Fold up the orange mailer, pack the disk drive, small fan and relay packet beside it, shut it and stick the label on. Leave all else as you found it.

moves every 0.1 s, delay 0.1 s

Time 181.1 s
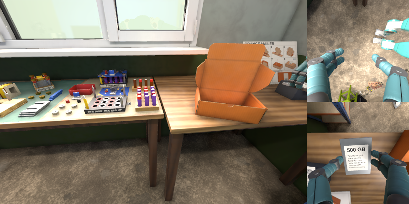C530 R653544366497600495401497487066t500456646i512539647m488539646e623494304 L438541259504599512578505438067t500543645i512458646m488459646e393492193 E454530

B498524504
B498521503
B499519503
B500516503
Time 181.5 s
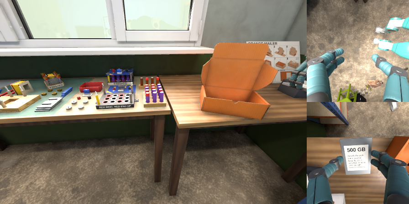C530 R653544366497600495401497487066t500456646i512539647m488539646e622494304 L438541259504599512578505438067t500543645i512458646m488459646e393492193 E454530

B500514503
B499511502
B499509502
B499506501
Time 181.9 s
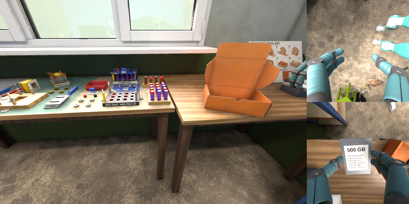C530 R653544366497600495401497487066t500456646i512539647m488539646e622494303 L438541259504599512578504438067t500543645i512458646m488459646e392492192 E454530

hold
hold
hold
hold
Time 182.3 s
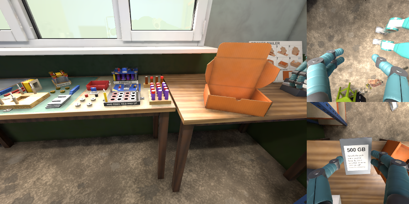C530 R653544366497600495401497487066t500456646i512539647m488539646e621494303 L438541259504599512578504438067t500543645i512458646m488459646e392492192 E454530

hold
R498500499500501500500
R487502492502505499500e507513480
R475505484504510498500e513521462
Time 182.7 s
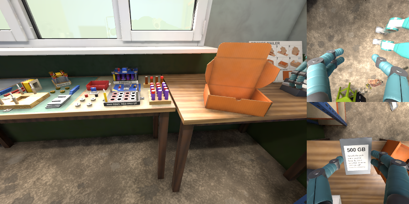C530 R652544366497600495401497488066t500456646i512539647m488539646e621494303 L438541259504599512578504438067t500543645i512458646m488459646e392492192 E454530

R465506479505514497500e515519454
R458505479505516497500e513512458
R453505486504516499500e511502468
R451504496503514501500e506497487
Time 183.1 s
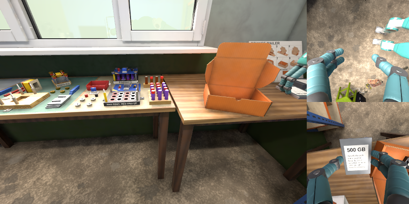C530 R637547358502600503400502509066t500456646i512539647m488539646e627502285 L438541259504599512578505438067t500543645i512458646m488459646e392492192 E454530

R450505505501511502500e500498503
R450504513501510502500e497496514
R454505521501509502500
R458505527501508502500
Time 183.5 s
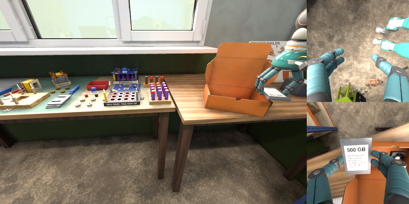C530 R615549361502600505403500526066t500456646i512539647m488539646e628500285 L438541259504599512578504438067t500543645i512458646m488459646e392492192 E454530

R467505531501506502500
R477504533501504502500
R488502523500503501500
R495500509500501500500
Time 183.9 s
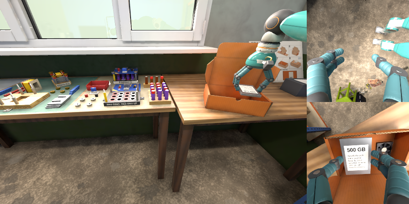C530 R603551375500600505406498534066t500456646i512539647m488539646e621502298 L438541259504599512578505438067t500543645i512458646m488459646e392492192 E454530

hold
hold
R502512504501501500500
R502524509
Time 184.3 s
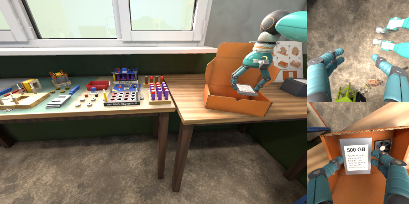C530 R602551376500600506406498534066t500456646i512539647m488539646e619502301 L438541259504599512578505438067t500543645i512458646m488459646e392492192 E454530

R502529509500501500500
R502529507
R502530504
R501528502
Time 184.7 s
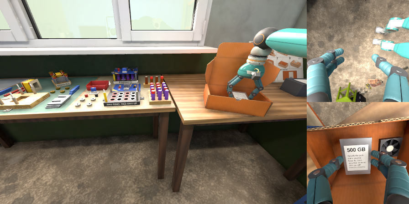C530 R603564379500600506406498535066t500456646i512539647m488539646e616505302 L438541259504599512578504438067t500543645i512458646m488459646e392492192 E454530

R500521501
R500513501t500505499i500496499m500497500
R501506500t500502500i500499500m500499500
Rt500499500i500501500m500501500
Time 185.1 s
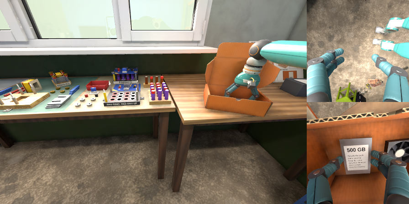C530 R603572380500600506406498535066t500456646i512539647m488539646e613509303 L438541259504599512578505438067t500543645i512458646m488459646e392492192 E454530

Rt500498500i500502500m500502500
Rt500496500i500503500m500504500
Rt500495500i500504500m500505500
Rt500497500i500506500m500506500
Rt500499500m500505500
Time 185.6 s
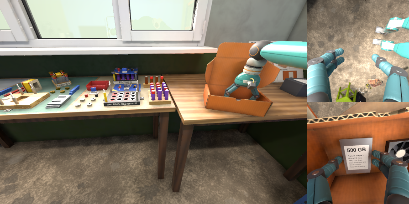C530 R603572380500600506406498535073t500452646i512542647m488543646e613509302 L438541259504599512578504438067t500543645i512458646m488459646e392492192 E454530

hold
hold
hold
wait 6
R499486500
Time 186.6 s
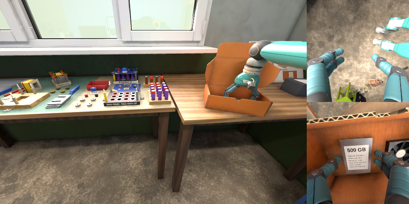C530 R603572380500600506406498535079t500451646i512547647m488547646e613509302 L438541259504599512578504438067t500543645i512458646m488459646e392492192 E454530

R499472500
R500465497
R500464493
R503464487
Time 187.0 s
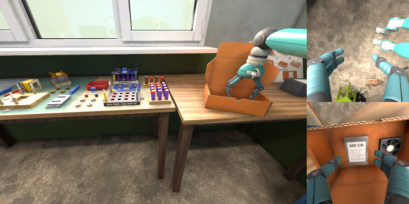C530 R603560379500600506406498535079t500451646i512547647m488547646e616505302 L438541259504599512578504438067t500543645i512458646m488459646e392492192 E454530

R507466481499499500500t500501500m500499500
R519473478499495500500e516491481
R531480478500492499500t500502500
R539484479500490499500t500505500i500497500m500497500
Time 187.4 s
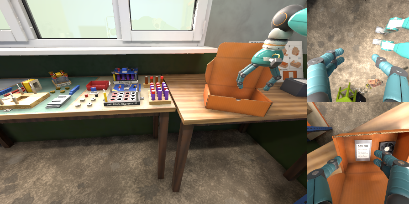C530 R609547371500600506405498531078t500452646i512547647m488547646e623500296 L438541259504599512578504438067t500543645i512458646m488459646e392492192 E454530

R542485479499490499500t500502500i500498500m500498500
R543486479499490499500t500502500i500498500m500497500
R543486480500491499500m500499500
R544486481499495499500t500502500i500498500m500497500
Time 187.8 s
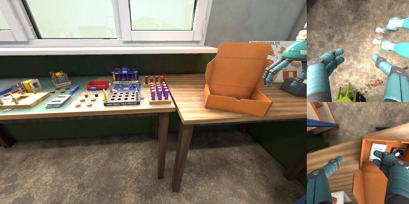C530 R627540361501600506401500516073t500454646i512545647m488544646e630495286 L438541259504599512578504438067t500543645i512458646m488459646e392492192 E454530

R545487482498500499500t500500499i500499500m500500501
R546487484498503500500t500499500m500501500
R546488485498504500500t500499500m500501500
R546488485498504500500
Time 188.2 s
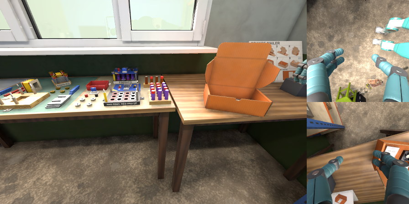C530 R647535353501600504401500516073t500455645i512544647m488544647e634489279 L438541259504599512578504438067t500543645i512458646m488459646e392492192 E454530

R546488485498504500500t500501500m500499500
R547488486498504500500
R546488486498504499500
R542490487498503499500
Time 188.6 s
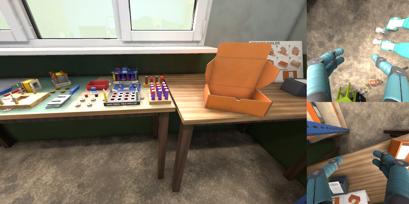C530 R667530347500600501402500522072t500455645i512544647m488544647e635481279 L438541259504599512578504438067t500543645i512458646m488459646e392492192 E454530

R535491489498503500500
R521494494
R507498498
hold
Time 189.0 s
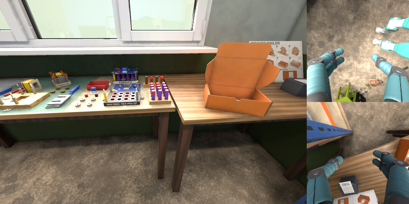C530 R680527342499600498403500525072t500455645i512544647m488544647e635475285 L438541259504599512578504438067t500543645i512458646m488459646e392492192 E454530

hold
hold
B500498500
B500496501
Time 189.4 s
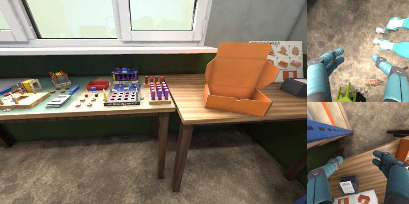C530 R680527342500600498403500525072t500455645i512544647m488544647e635475284 L438541259504599512578505438067t500543645i512458646m488459646e392492192 E454530

B500493501
B499490502
B499487502
R501501500 B499484503
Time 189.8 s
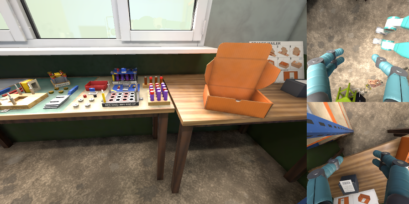C530 R680527342500600498403500525072t500455645i512544647m488544647e635475284 L438541259504599512578504438067t500543645i512458646m488459646e392492191 E454530

B499482503
B499479504
B499477504
B499474505
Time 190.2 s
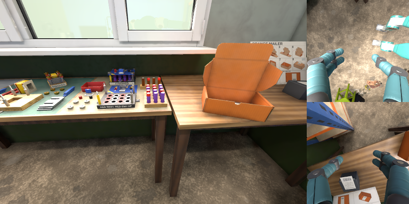C530 R680527342500600498403500525072t500455645i512544647m488544647e634475283 L438541259504599512578504438067t500543645i512458646m488459646e391492191 E454530

B499472505
B499470505
B499469506
B498467506
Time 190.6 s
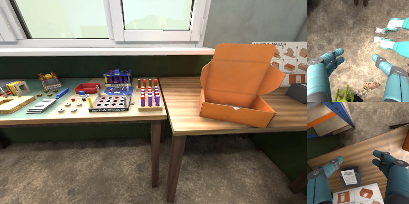C530 R680527342500600498403500525072t500455645i512544647m488544647e634475283 L438541259504599512578504438067t500543645i512458646m488459646e391492191 E454530

B498465506
B498464507
B499463507
B499462507
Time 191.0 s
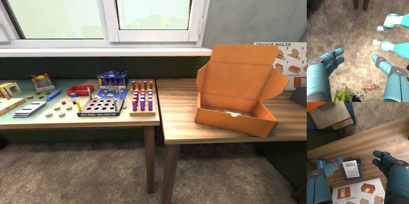C530 R680527342500600498403500525072t500455645i512544647m488544647e633475283 L438541259504599512578505438067t500543645i512458646m488459646e390492191 E454530

B498461507
B498461507
B498460507
B498460507
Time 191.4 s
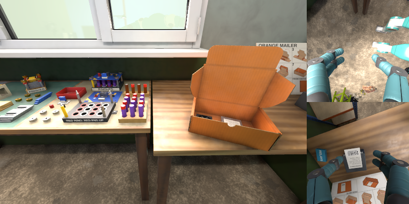C530 R680527342500600498403500525072t500455645i512544647m488544647e633475283 L438541259504599512578505438067t500543645i512458646m488459646e390492191 E454530

B498461507
B499461507
B499462507
B498462507
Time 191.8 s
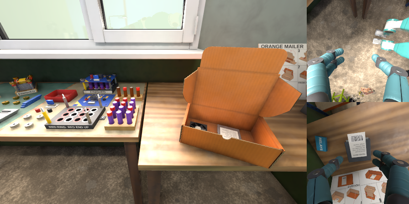C530 R680527342500600498403500525072t500455645i512544647m488544647e633475283 L438541259504599512578505438067t500543645i512458646m488459646e390492191 E454530

B498463507
B498464507
B499466506
B499468506
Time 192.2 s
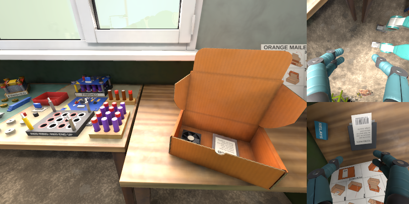C530 R680527342500600498403500525072t500455645i512544647m488544647e633475283 L438541259504599512578505438067t500543645i512458646m488459646e390492191 E454530

B499470506
B498472505
B498473504
B499475504
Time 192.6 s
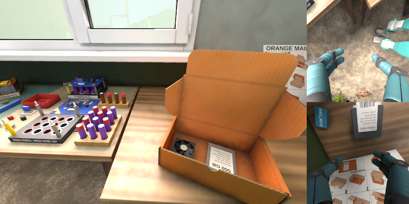C530 R680527342500600498403500525072t500455645i512544647m488544647e634475283 L438541259504599512578504438067t500543645i512458646m488459646e391492191 E454530

B499478504
B499481504
B499483503
B500486503
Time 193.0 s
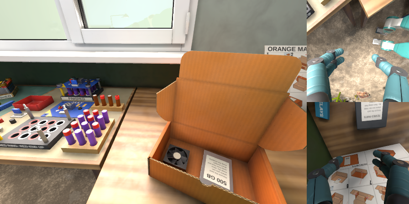C530 R680527342500600498403500525072t500455645i512544647m488544647e634475284 L438541259504599512578504438067t500543645i512458646m488459646e391492191 E454530

B500489502
B500492502
B499494501
hold
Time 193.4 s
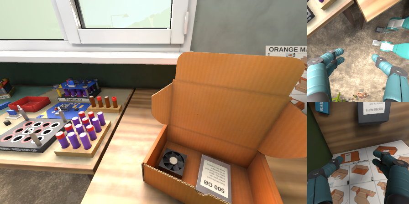C530 R680527342500600498403500525072t500455645i512544647m488544647e635475284 L438541259504599512578504438067t500543645i512458646m488459646e392492191 E454530

hold
hold
hold
hold
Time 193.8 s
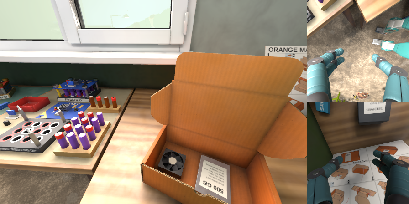C530 R680527342500600498403500525072t500455645i512544647m488544647e635475285 L438541259504599512578504438067t500543645i512458646m488459646e392492192 E454530

hold
R506507487500502500500
R511514472500504499500
R515518463500506499500
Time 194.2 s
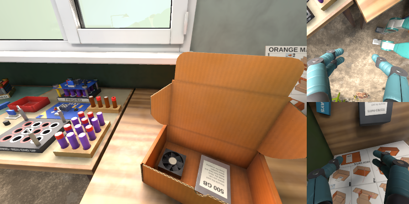C530 R681529338500600498404501527072t500455645i512544647m488544647e635476283 L438541259504599512578504438067t500543645i512458646m488459646e392492191 E454530

R517519460500506499500
R517521459500506500500
R516521459500506500500
R516521462501506499500
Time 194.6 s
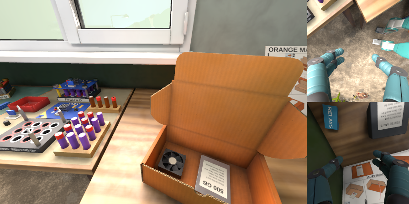C530 R688538321501600498407501536072t500455645i512544647m488544647e637481269 L438541259504599512578504438067t500543645i512458646m488459646e392492192 E454530

R515521464500506499500
R513520468500506499500
R512519472500505499500
R511519474500505499500
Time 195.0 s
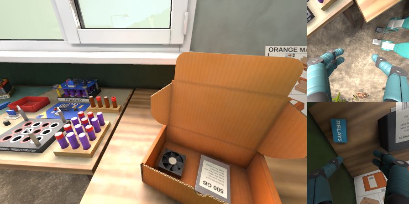C530 R694546306502600498410503544072t500455645i512544647m488544647e637485259 L438541259504599512578504438067t500543645i512458646m488459646e392492192 E454530

R511519475500505499500
R511519475500504500500
R510518477500504500500
R505511487
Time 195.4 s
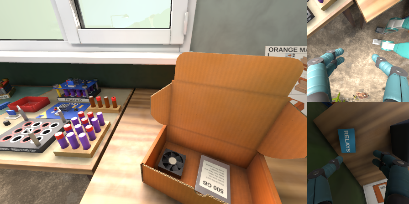C530 R698555295502600498413503550072t500455645i512544647m488544647e636488254 L438541259504599512578504438067t500543645i512458646m488459646e392492192 E454530

R502503496
hold
hold
hold
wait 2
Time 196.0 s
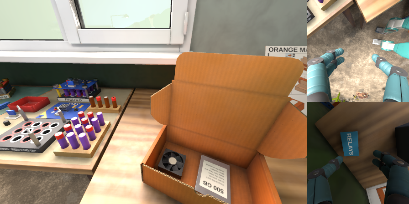C530 R699557293503600498414503551072t500455645i512544647m488544647e636489254 L438541259504599512578505438067t500543645i512458646m488459646e392492192 E454530

R500499500
hold
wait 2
R502509490
R504518480500499500500
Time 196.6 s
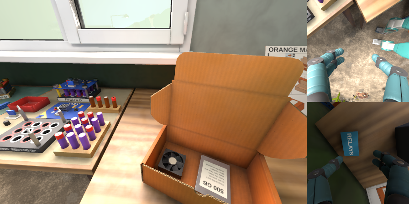C530 R699556293503600498414503551072t500455645i512544647m488544647e636489254 L438541259504599512578505438067t500543645i512458646m488459646e392492192 E454530

R505523476
R505523479500499500500
R503524487
R501523495
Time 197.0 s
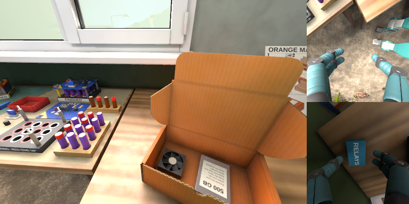C530 R701565284502600498413503550072t500455645i512544647m488544647e635493252 L438541259504599512578505438067t500543645i512458646m488459646e392492192 E454530

R500518499
R500513500500500499500
R500507499
R500502499
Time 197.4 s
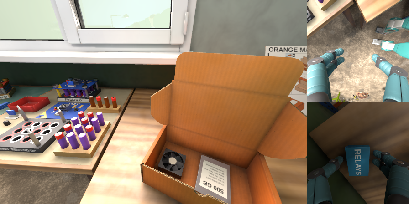C530 R701573283503600498413503550072t500455645i512544647m488544647e634496254 L438541259504599512578504438067t500543645i512458646m488459646e392492192 E454530

hold
hold
R500503500
R501504500i500499500
hold
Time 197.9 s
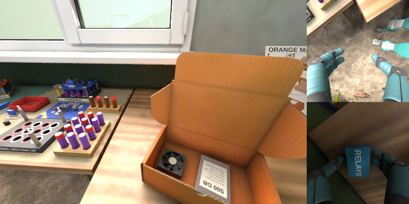C530 R701574283503600498413503550072t500455645i512544647m488544647e634496255 L438541259504599512578504438067t500543645i512458646m488459646e392492192 E454530

R500504500
hold
hold
R500502500
R500500500t500504500i500495500m500496500
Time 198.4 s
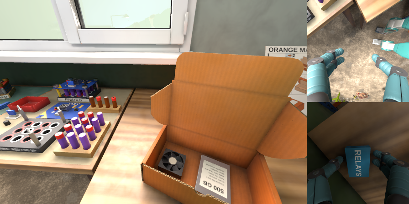C530 R701574283503600499413503550072t500455645i512544646m488544646e634496255 L438541259504599512578504438067t500543645i512458646m488459646e392492192 E454530

R501499500t500505500i500495500m500495500
Rt500505500i500495500m500495500
Rt500505500i500495500m500495500
Rt500505500i500495500m500495500
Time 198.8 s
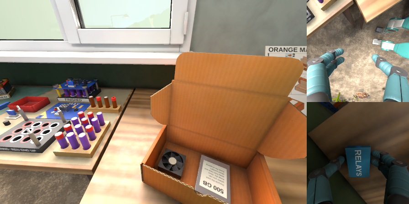C530 R701574283503600498413503550063t500459645i512540646m488540647e634496255 L438541259504599512578505438067t500543645i512458646m488459646e392492192 E454530

Rt500505500i500495500m500495500
Rt500505500i500495500m500495500
Rt500505500i500495500m500495500
Rt500501500i500499500m500499500
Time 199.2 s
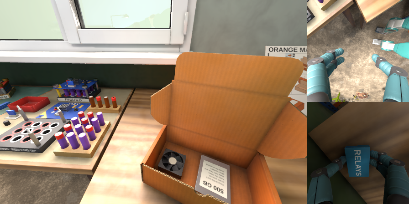C530 R701573283503600498413504550053t500464646i512535647m488534647e634496254 L438541259504599512578505438067t500543645i512458646m488459646e392492192 E454530

Rt500504500i500498500m500498500
Rt500507498i500496499m500495499
Rt500508498i500494499m500494499
Rt500509498i500493499m500493499
Rt500508499
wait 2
R500494500
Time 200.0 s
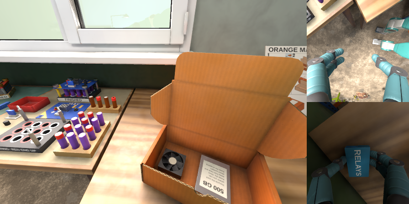C530 R701573283503600498413504550051t500466645i512534646m488534647e634496254 L438541259504599512578505438067t500543645i512458646m488459646e392492192 E454530

R499487501500499500500
R498483505500497501500
R496480511499494502500
R493472519499490503500
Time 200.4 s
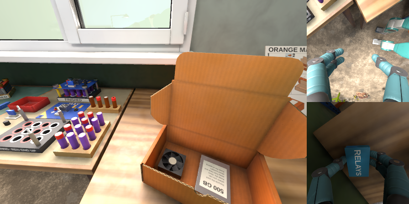C530 R701569283503600498412503548051t500466645i512534646m488534647e634494252 L438541259504599512578505438067t500543645i512458646m488459646e392492192 E454530

R490465524499486504500
R489462526499485505500
R490462526498485505500
R490466525498488504500
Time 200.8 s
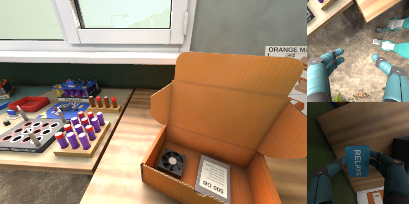C530 R697555293498600497405499531051t500466645i512534646m488534647e636487255 L438541259504599512578505438067t500543645i512458646m488459646e392492192 E454530

R491472521498492503500
R494484513
R498494504500499500500
hold
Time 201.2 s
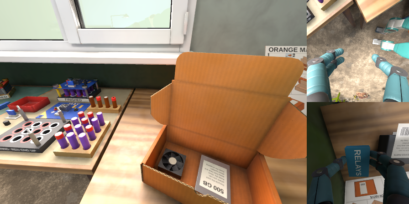C530 R694543302494600494402495519051t500466645i512534646m488534647e638481260 L438541259504599512578504438067t500543645i512458646m488459646e392492192 E454530

hold
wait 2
B501501500
B502504500
R500500500 B504508500
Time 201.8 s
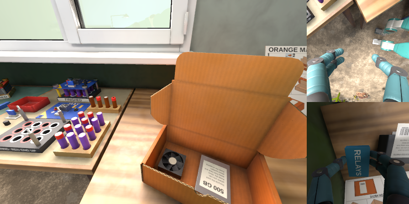C530 R694543302494600494402496518051t500466645i512534646m488534647e638481260 L438541259504599512578505438067t500543645i512458646m488459646e392492192 E454530

B507513500
B509517500
B511520500
B513523499
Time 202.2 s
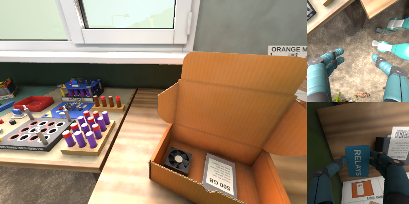C530 R694543302494600494402495518051t500466645i512534646m488534647e638481260 L438541259504599512578505438067t500543645i512458646m488459646e392492192 E454530

B515527499
B517530500
B518533500
B519535500
